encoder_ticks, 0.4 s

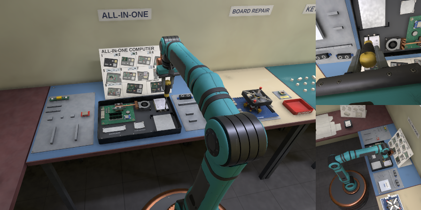R joints -10 -9 105 0 85 -4, 553 83 181, 0 0 -100, -23 97 0, 31. Camera -293 213 786, 75 -8 -65, -7 -100 3
1939,1942,3237,2047,3014,2004,31

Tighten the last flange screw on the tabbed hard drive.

1935,1944,3237,2049,3012,2701,21
